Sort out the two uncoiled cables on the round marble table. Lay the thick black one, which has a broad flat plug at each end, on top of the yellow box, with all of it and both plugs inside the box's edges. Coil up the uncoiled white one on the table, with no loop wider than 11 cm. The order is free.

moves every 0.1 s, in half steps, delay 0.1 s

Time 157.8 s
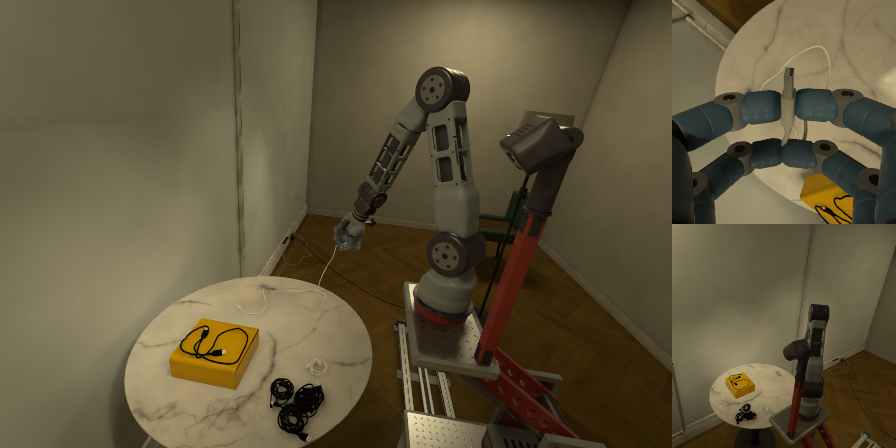C523 R520638518470593521561535429003t518494628i518512629m482504630r482493632e568495474

R501536492522398471500
R497542490521396473500
R496552486517394474500
R494574471510390472500
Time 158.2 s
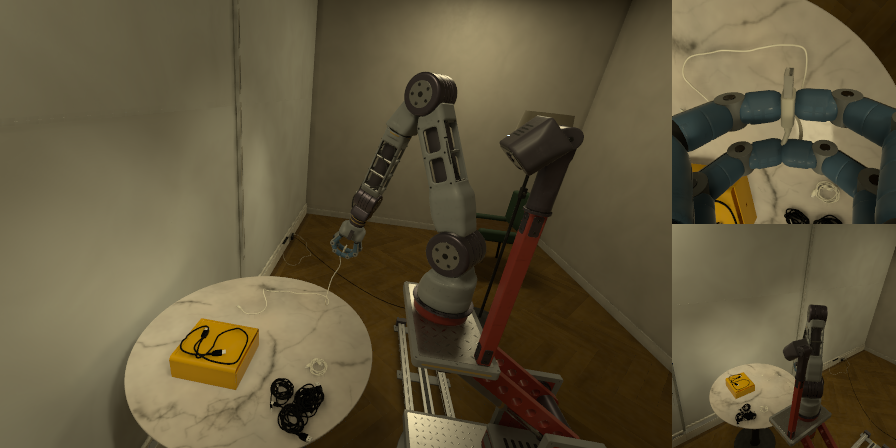C523 R520647516476596515597525494003t518494628i518512629m482504630r482493631e561500480

R492590457506388471500
R490584453503404477500
R490562455500422484500
R486550459498434488500
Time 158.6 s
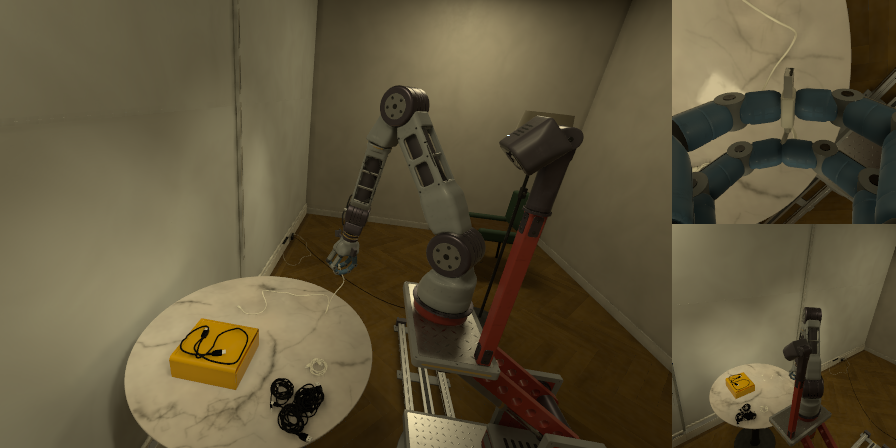C523 R519663508486599504579508561003t518493628i518512629m482504630r482493631e546510488

R486550459498436488500
R484550460499434490500
R482548460499432492500
R479548463497432492500
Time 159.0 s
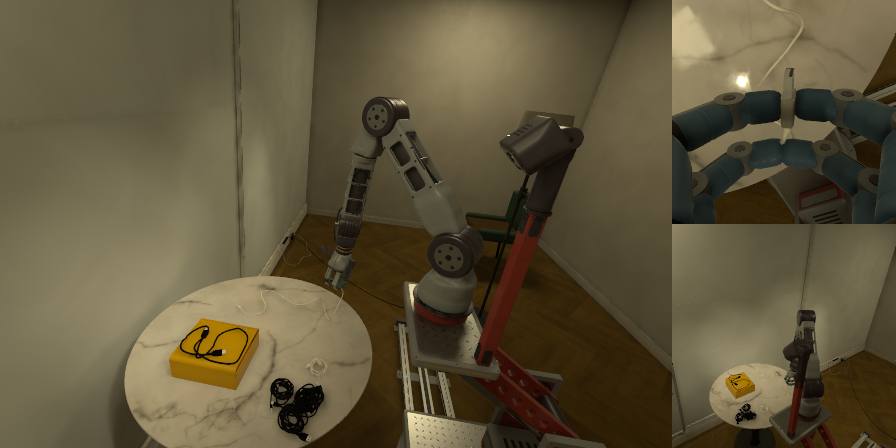C523 R517672500493600499548505587003t518493628i518512629m482504631r482493631e537516489

R478550461497434492500
R468568456497432492500
R455586450497432492500
R440596458497444494500t500505498i500490495m500484490r500516490
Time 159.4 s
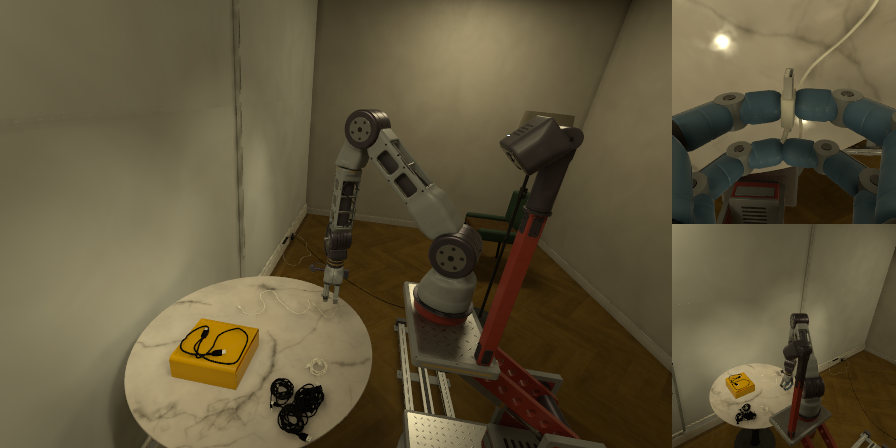C523 R513683492500600495503505600003t518494628i518512629m482505632r482493632e525526488

R431590469498458498500
R421584483501466504500
R418572489503472506500
R443544496503484506500
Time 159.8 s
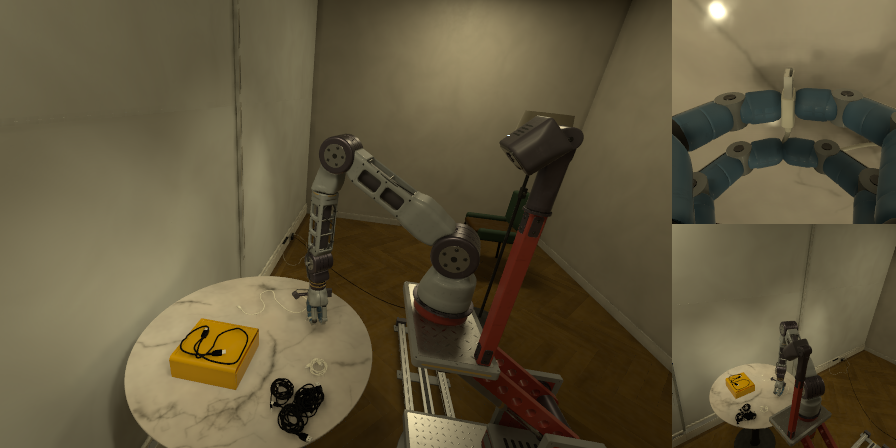C523 R498705484503600495467506594003t518494629i518512630m482505632r482493632e506549482

R474516500
R492500503500500502500
hold
hold
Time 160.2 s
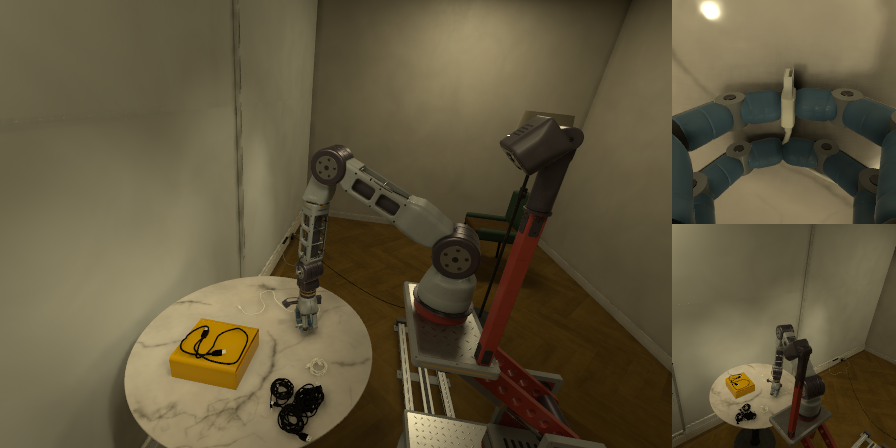C523 R493709484502600496462505593003t518494629i518512630m482505632r482493632e504551482

R500498500
R500490502
R496446515501506506500
R492396527504514512500
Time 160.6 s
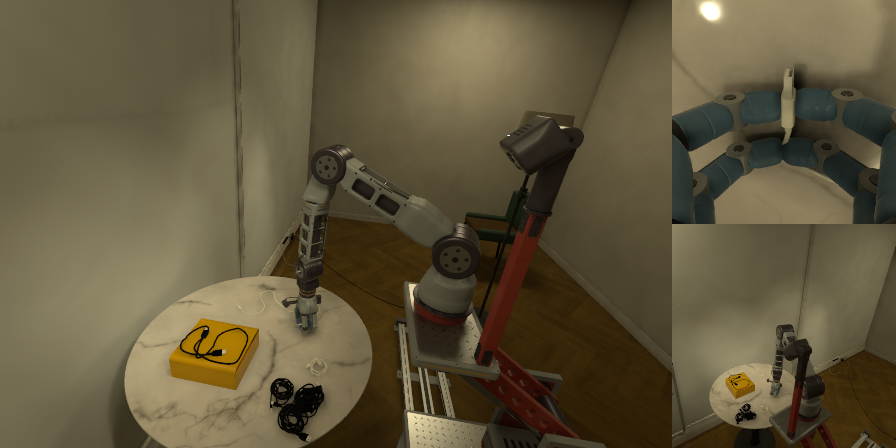C523 R493707484502600496463505593003t518494629i518512630m482505632r482492632e506547482

R490364534504518516500
R490362534504516516500
R490362534506516517500
R488362530509514521500
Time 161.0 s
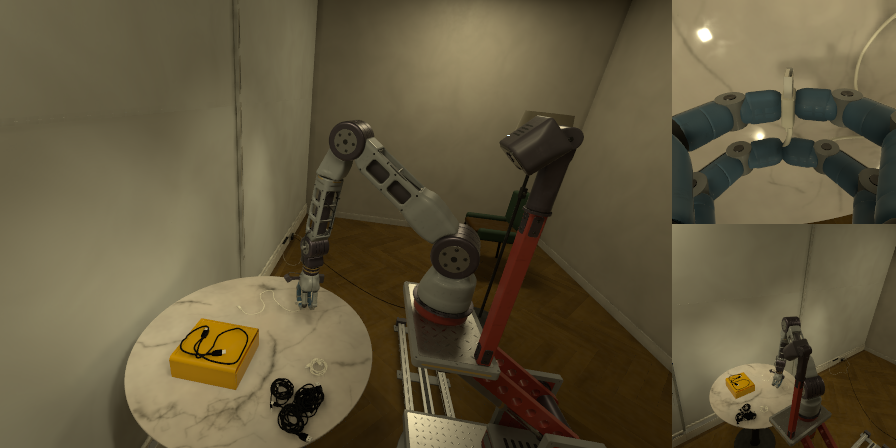C523 R490684490492600499472499596003t518494629i518512630m482505632r482492632e518529481

R484362528509514523500
R481362527509512525500
R479362523509512525500
R476362519510510527500
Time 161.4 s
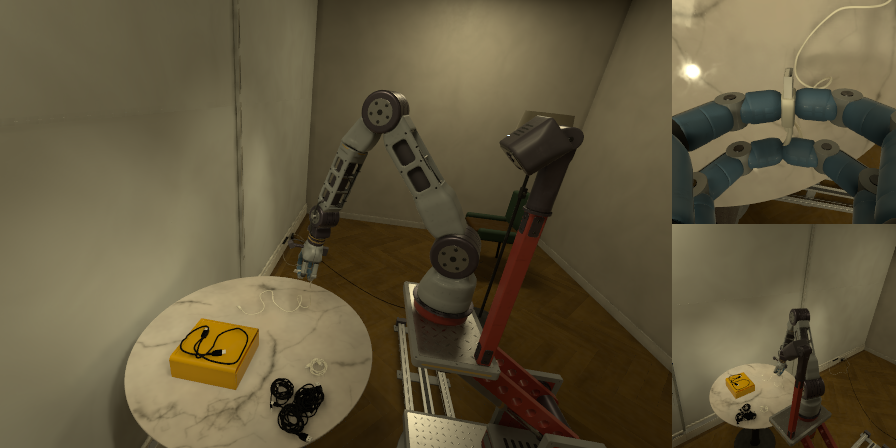C523 R486652497474596507484488598003t518494629i518512630m482505632r482492632e544504471

R472362518510510529500
R472362516510508529500
R470362514510506529500
R469362510510506529500
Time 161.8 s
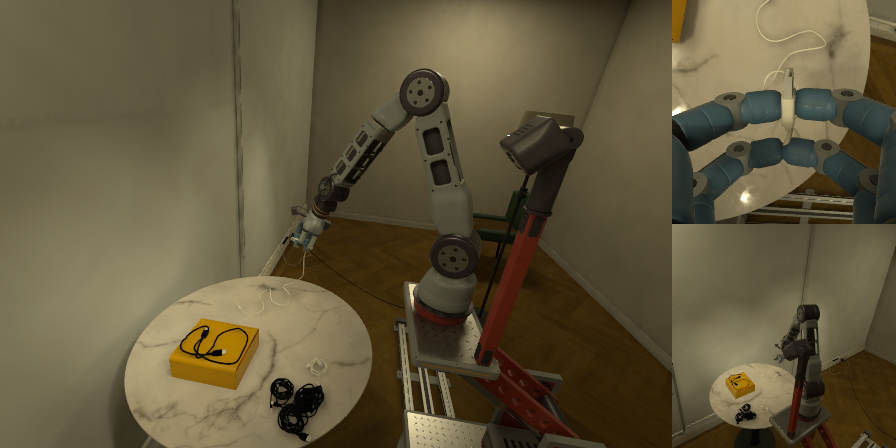C523 R480627501459590515493480598003t518494629i518512630m482505632r482492632e559496464

R467360509506506527500
R467360507501504524500
R465362507499502520500
R464362505499502520500
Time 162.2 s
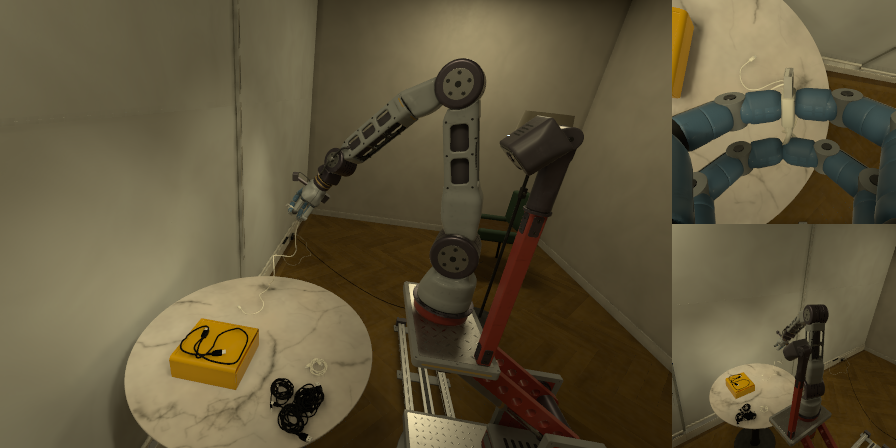C523 R473598503443580521500475597003t518494629i518512630m482505632r482492632e577490455

R466362503499500520500
R468362500498500518500
R468362500498498516500
R466362499498498516500
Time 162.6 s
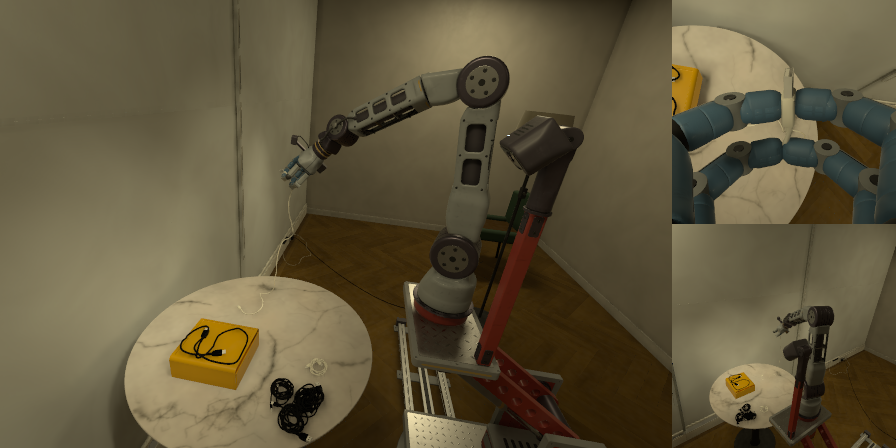C523 R465567504433571520505477597003t518494629i518512630m482505632r482492632e588489449

R467362498498498516500
R469362496498498516500
R469362496498498516500
R469362496498496516500
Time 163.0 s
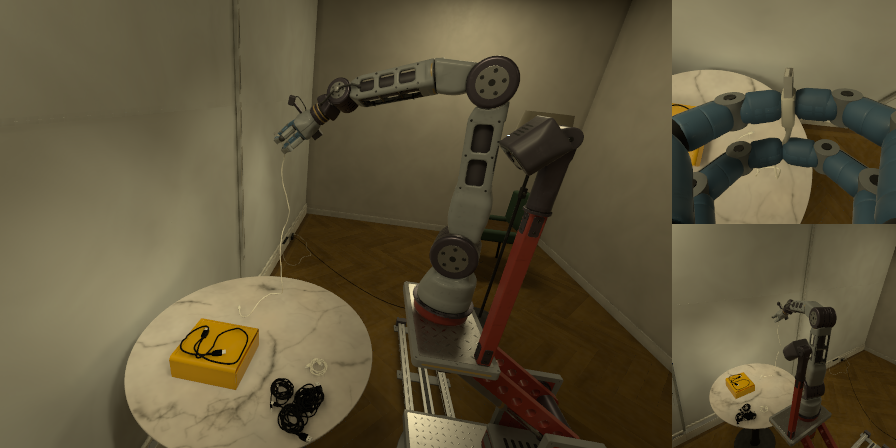C523 R459542503426564519506478597003t518494629i518512630m482505632r482492632e590488448

R469362494500496516500
R471362494500496514500
R471364494500496514500
R471362496500498516500
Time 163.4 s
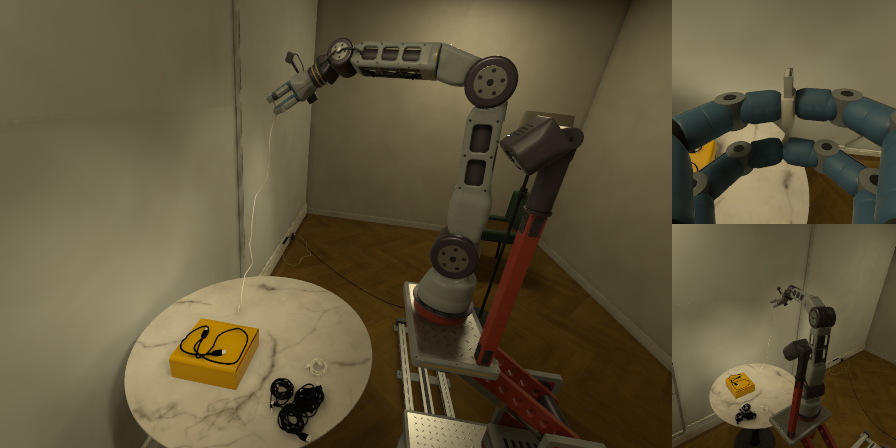C523 R452510502419556517506479598003t518494629i518512630m482505632r482492632e587489449

R471362494502498516500
R473372494502496516500
R483416494
hold
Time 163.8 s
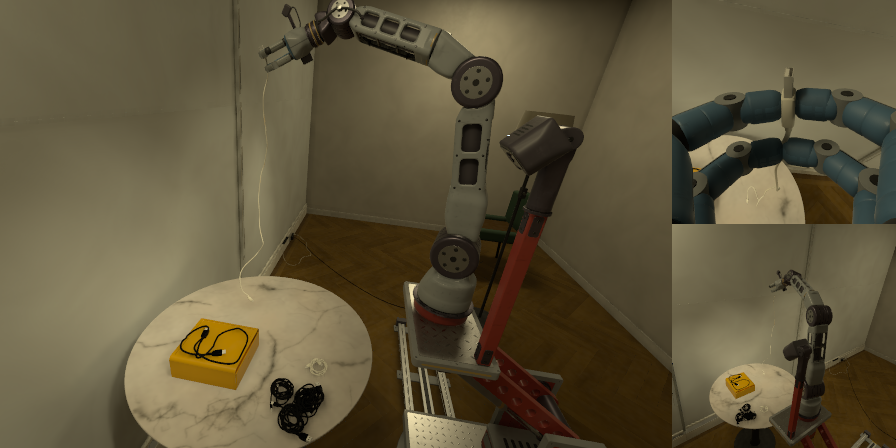C523 R447483501413547515506479598003t518494629i518512630m482505632r482492632e580489453

hold
R500502500
hold
hold
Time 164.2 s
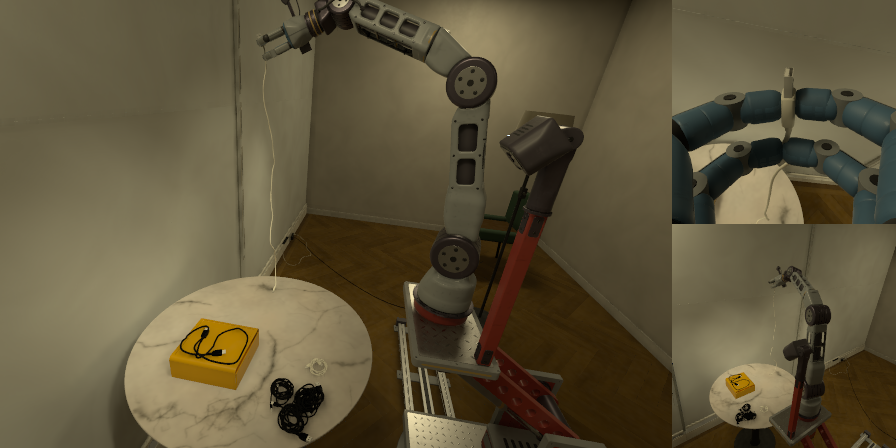C523 R446482501413547515506479598003t518494629i518512630m482505632r482492632e580489453

hold
R458532492502496500500
R417566483506490497500
R388594481507488495500
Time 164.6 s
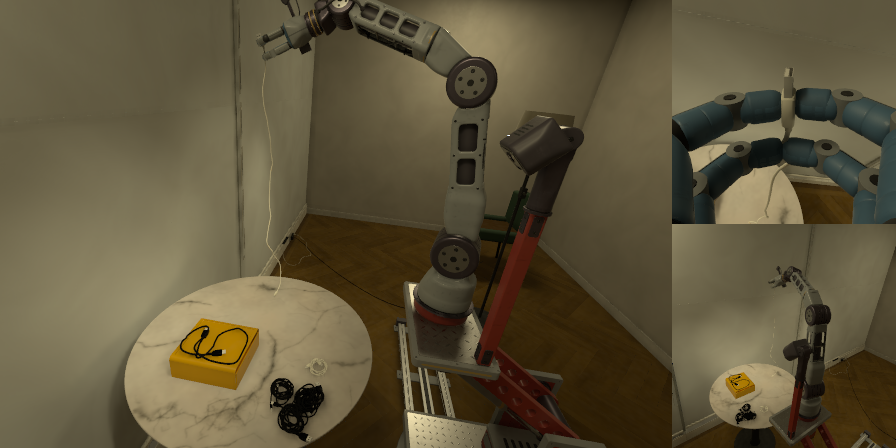C523 R444483500413546515505479598003t518494629i518512630m482505632r482492632e579490453

R397590488507490495500
R401592501506492497500
R403596515506494497500
R414598532508498497500
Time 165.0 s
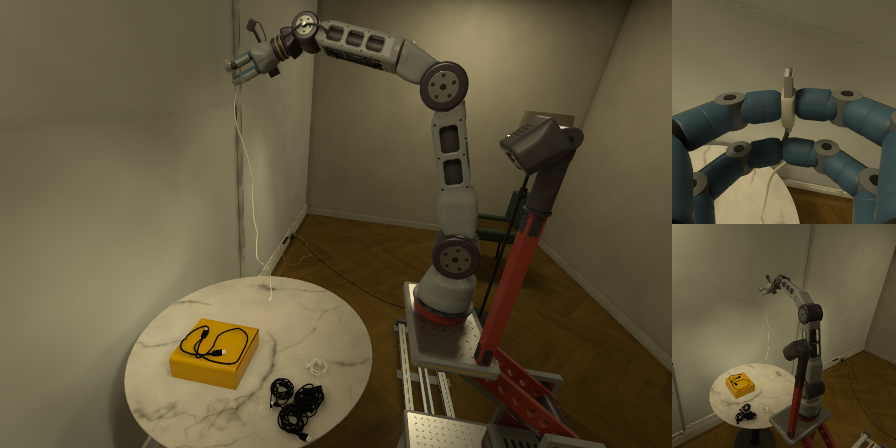C523 R423502498414549511497474597003t518494629i518512630m482505632r482492632e564493458

R421600545508500497500
R438602561508504497500
R451604571508506497500
R473604580508510497500
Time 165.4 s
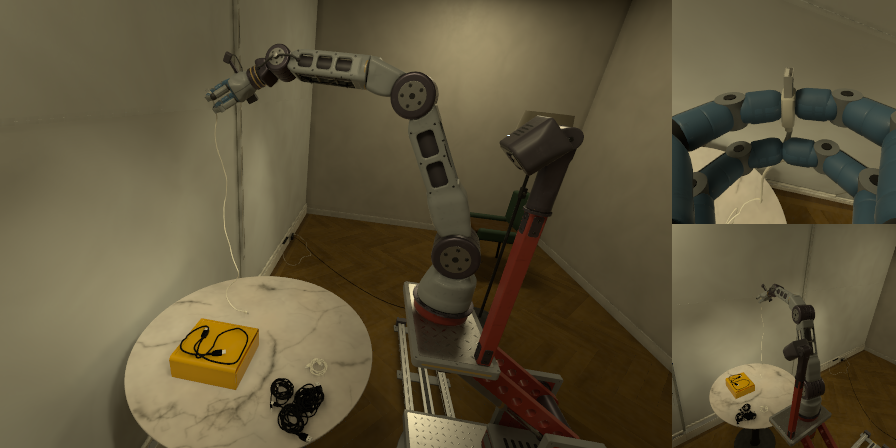C523 R406525508415551514496469595003t518494629i518512630m482505632r482492632e546502465

R494604588507512495500
R514602589507512495500
R528600587507512493500
R543600581507514491500
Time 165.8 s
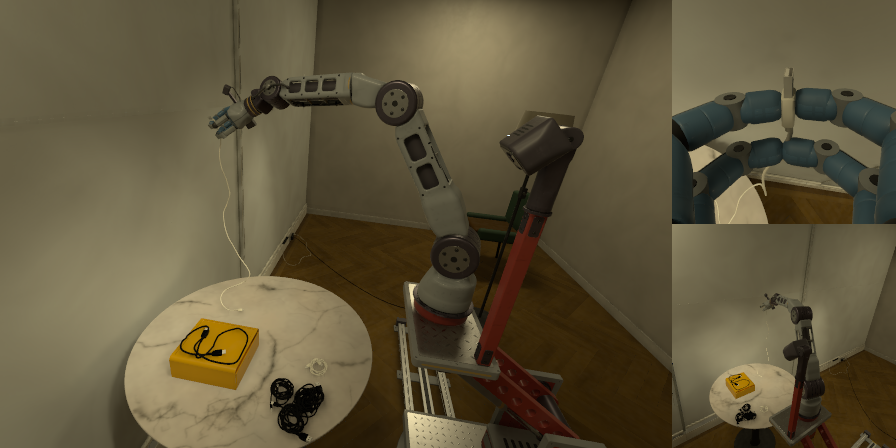C523 R405547526418553522502464593003t518494629i518512630m482505632r482492632e543505471

R554600573507514491500
R565602564507514489500
R572604555506512487500
R581602545506510485500
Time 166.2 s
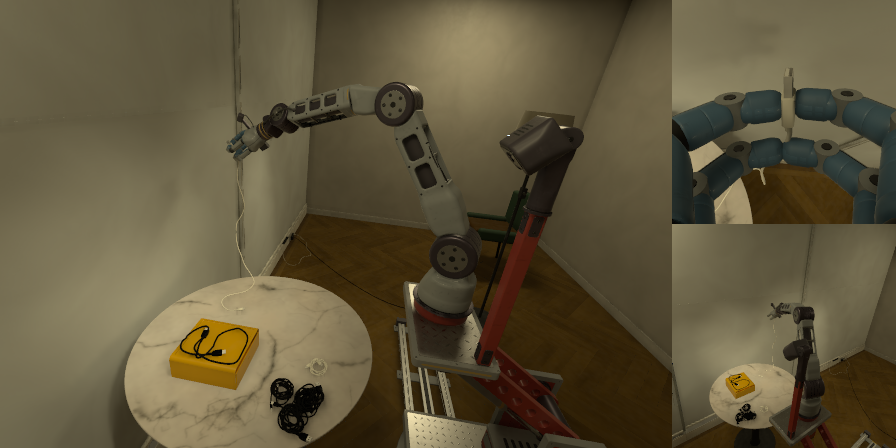C523 R415565539423556531507460591003t518494629i518512630m482505632r482492632e544505474

R586602537504510483500
R591600528502508482500
R592602522499506480500
R595602515497506480500
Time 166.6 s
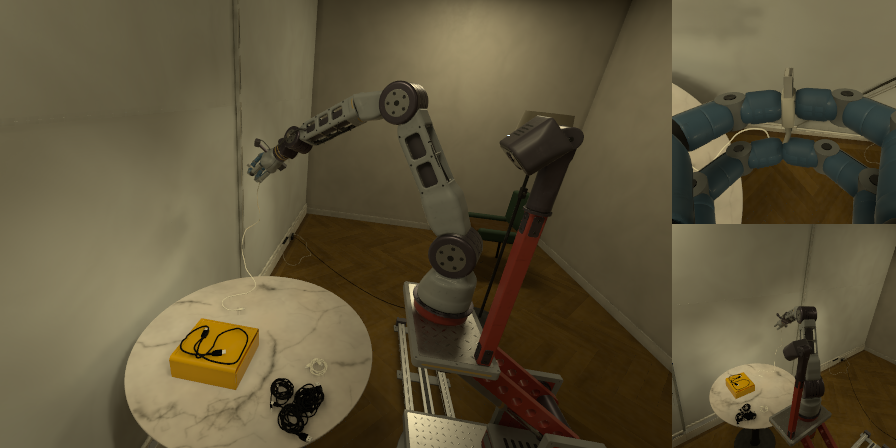C523 R435588547433564537508457590003t518494629i518512630m482505632r482492632e548504477

R596602507497504478500
R597602501495504478500
R596602497495502478500
R596602493493502477500
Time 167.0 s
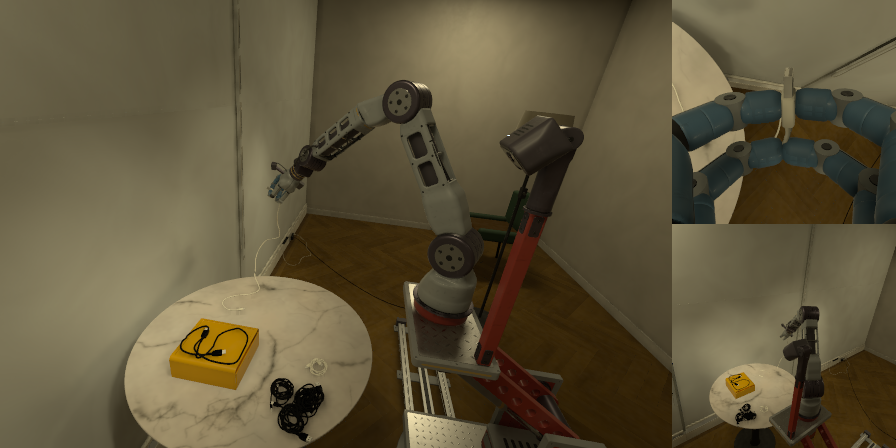C523 R454608548444574537505458591003t518494629i518512630m482505632r482492632e550504479

R595602489489502477500
R595604483485504478500
R594604479483506480500
R591604473483508480500
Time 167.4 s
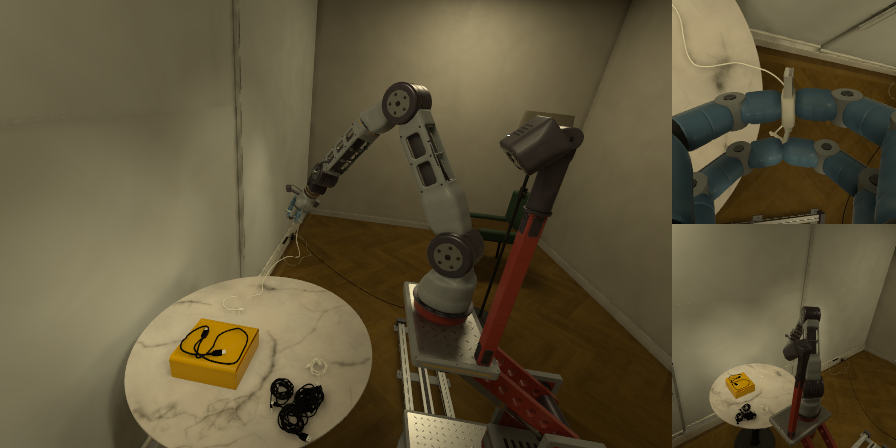C523 R473629545456584532501465594003t518494629i518512630m482505632r482492632e550506484

R589604470483508480500
R584606462481506478500
R583606456481504478500
R578606449481502478500
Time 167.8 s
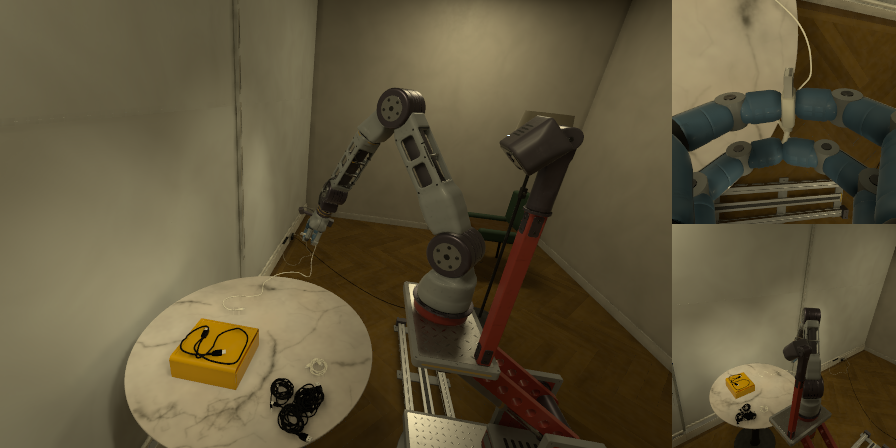C523 R491650538470593522501477597003t518494629i518512630m482505632r482492632e546511490

R573604442481502478500
R563604433479500479500
R556604424479496479500
R545602413481490478500
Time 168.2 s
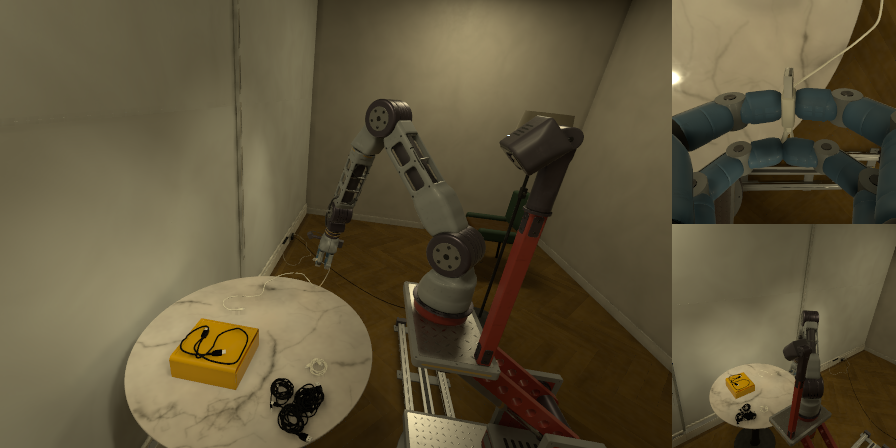C523 R505670525484598509499490600003t518494629i518512630m482505632r482492632e538520497

R531598405483486478500
R514594399483482480500
R496592396485478482500
R468586399490472487500
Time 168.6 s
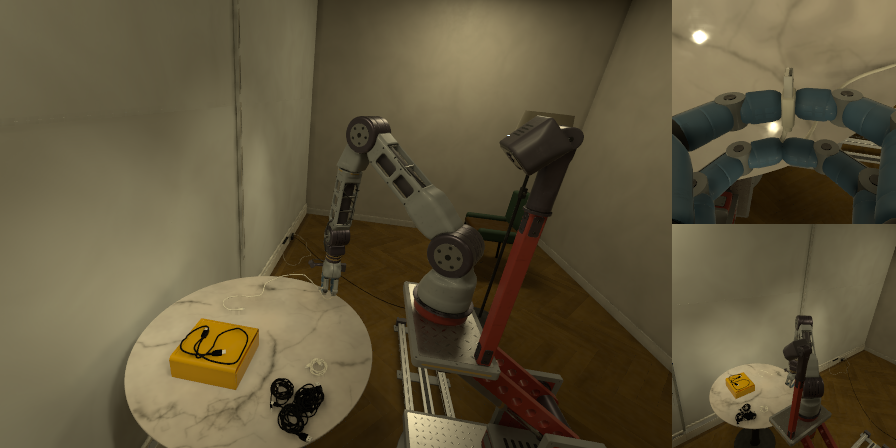C523 R511690505499600497488503599003t518494629i518512630m482505632r482492633e522535497

R443580407495468493500
R418568420500470500500
R406556436503474506500
R430532463501484506500
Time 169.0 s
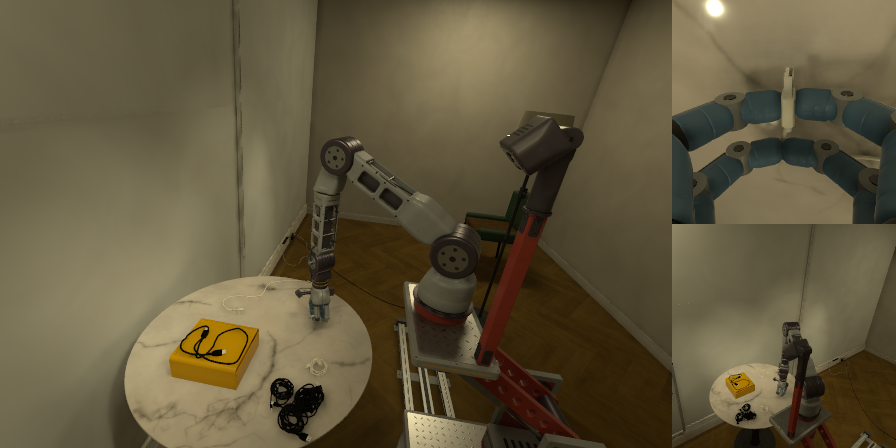C523 R500706487504600495468506594003t518494629i518512630m482505632r482492633e506550484

hold
hold
R496498503500500502500
hold
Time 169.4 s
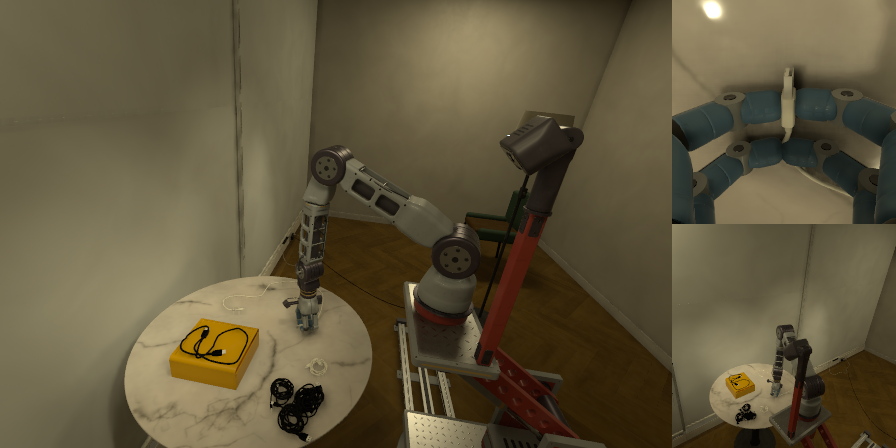C523 R493709484502600495463506593003t518494629i518512630m482505632r482492633e504551482

hold
R498500502
hold
hold
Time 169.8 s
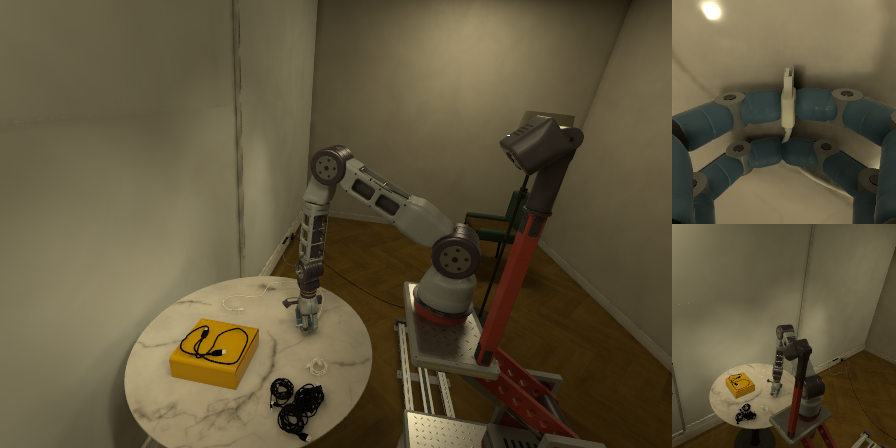C523 R493709484502600495463505593003t518494629i518512630m482505632r482492633e504551482

R500502500t500505497
R500506500t500500499i500494496m500492494r500509493
R500504500502500500500t500490502i500503499m500507497r500495496
Rt500484503i500510500m500517499r500486498
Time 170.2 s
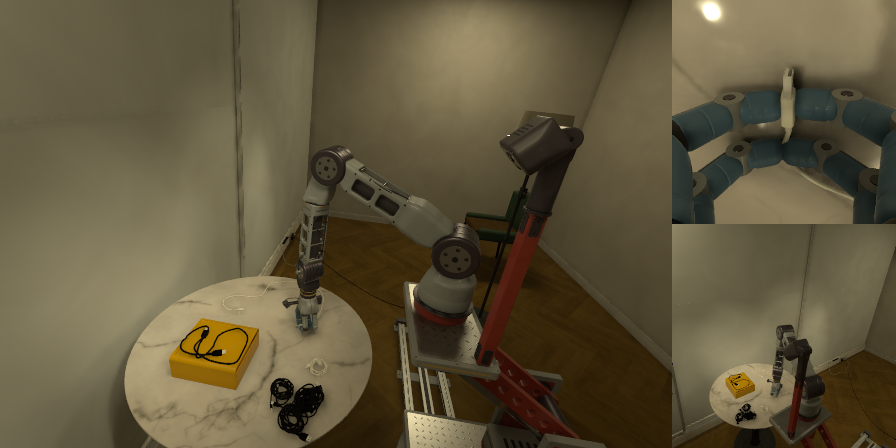C523 R493709484502600495463505593004t518492629i518512630m482505631r482492632e504552482

Rt500485503i500512501m500519500r500484499
Rt500491501i500509502m500514501r500488501
Rt500496501i500504501
hold
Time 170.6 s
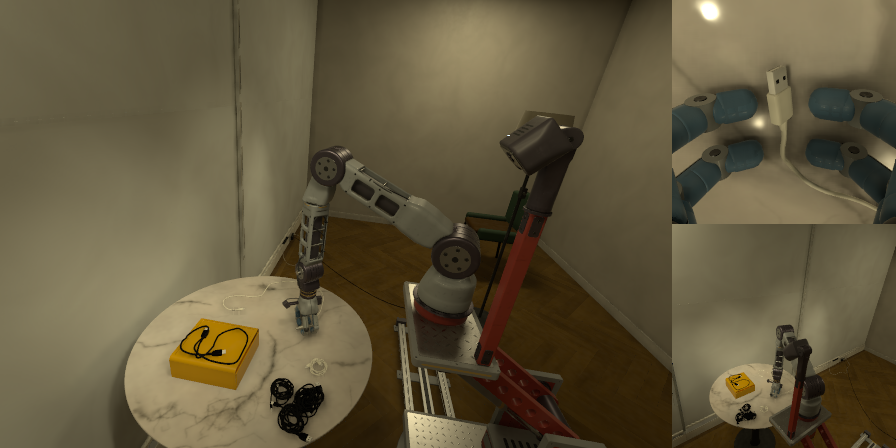C523 R493709484502600496463504593030t518477631i518523630m482522630r482477630e504552482

Rt500500499
R500502500
Rt500501499
hold
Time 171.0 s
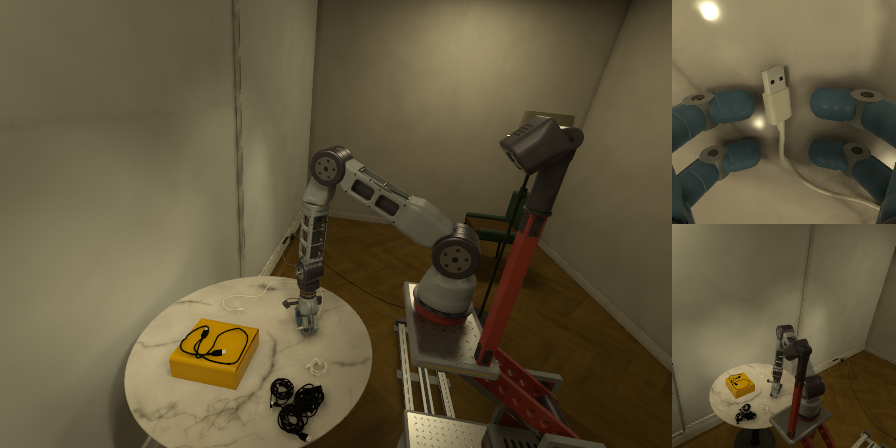C523 R493710484502600496463504593030t518476631i518523630m482523630r482477630e504552482

Rm500500501
R500498500
R500490500
R500476500500502502500
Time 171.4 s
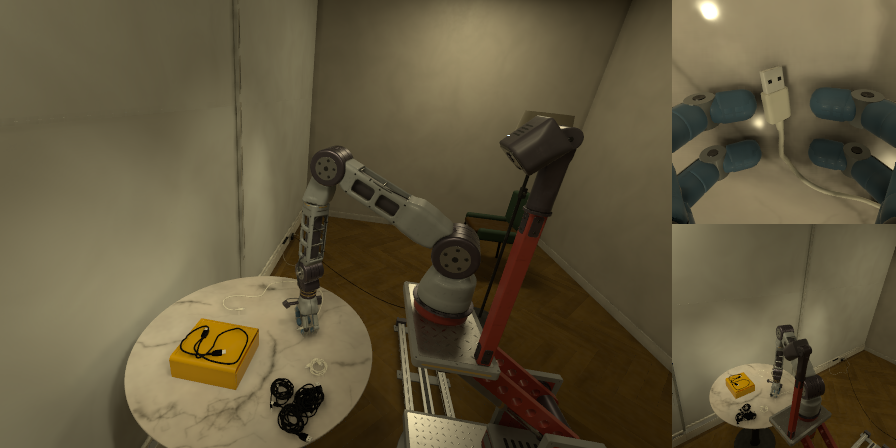C523 R493709484502600496463504593030t518477631i518523631m482524631r482477630e504552482

R502454500501502504500
R502440500503500506500
R502456500
hold
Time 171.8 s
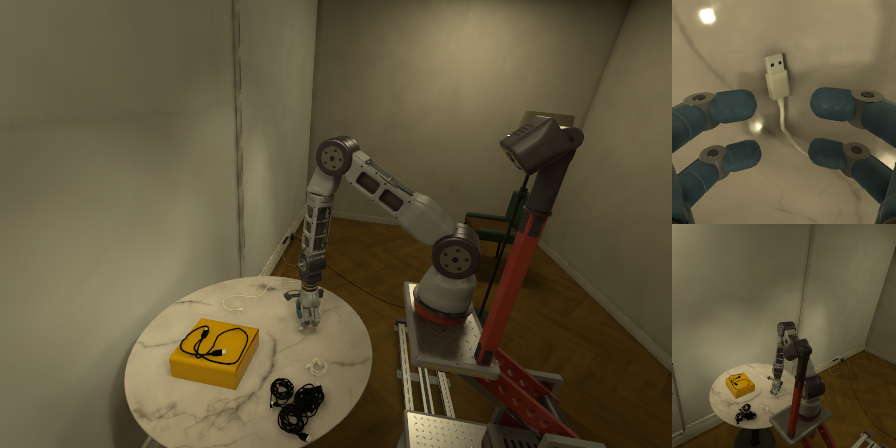C523 R493699484499600497463502593030t518477631i518523631m482524631r482477630e508542480

hold
hold
hold
hold
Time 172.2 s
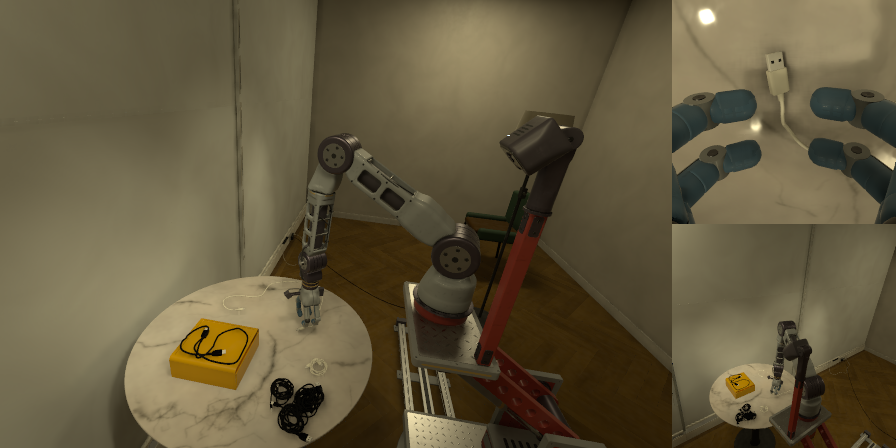C523 R493699484499600497463502593030t518477631i518523631m482524631r482477630e508542480

Rt500494506i500506506m500505506r500494506
Rt500483513i500521515m500521515r500479515
Rt500466516i500539516m500539516r500461516
Rt500459510i500543509m500543509r500457509
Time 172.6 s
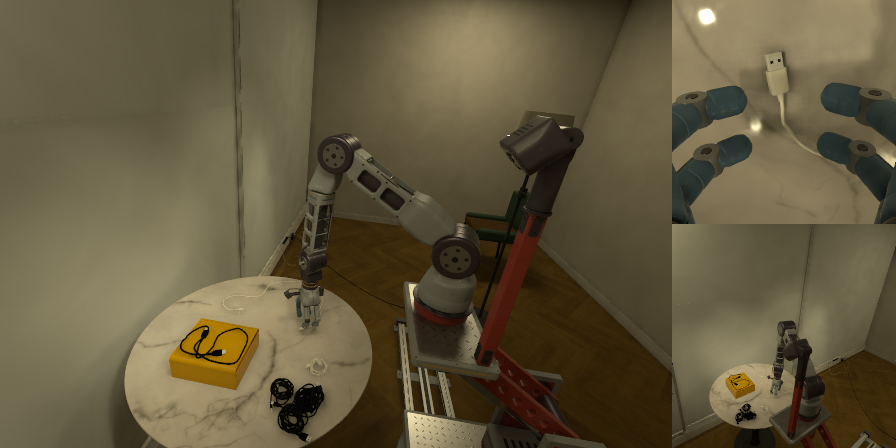C523 R493699484499600497463502593068t518459644i518544645m482544645r482456645e508542480

hold
Rt500482499
Rm500504499
Ri500502500
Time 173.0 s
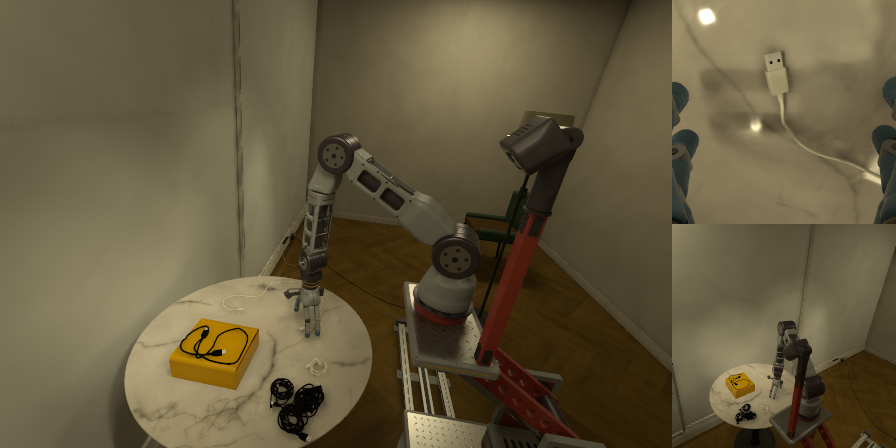C523 R493699484499600497463502593126t518428647i518573647m482573647r482427647e508542480

Ri500501500r500499500
hold
Rt500501500i500499500m500499500r500501500
R500502498498498500500t500505500i500496500m500496500r500505500
